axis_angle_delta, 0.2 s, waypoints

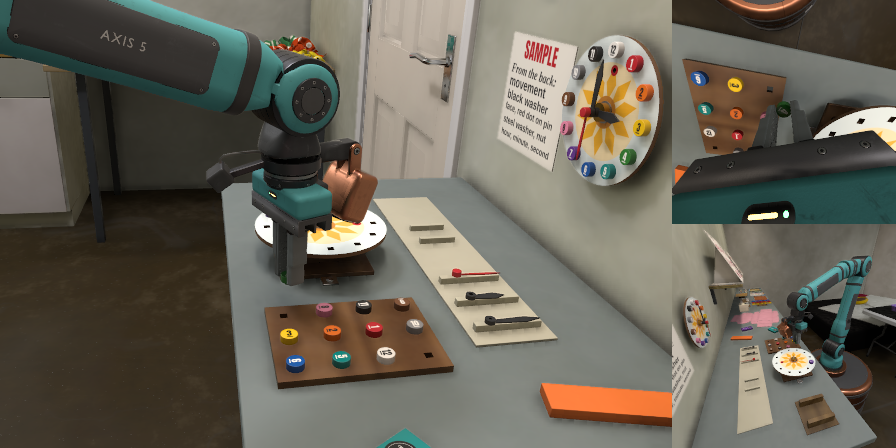R 449 105 57, 0 0 -100, -30 95 0, 19. Base. Camera 288 -531 414, 30 86 -41, 95 -31 5

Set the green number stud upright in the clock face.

position: 1.4 3.0 1.4; rotation: 0.00 0.00 -1.00 27.8; gripper: 1.1
base: 0.0 0.0 0.0
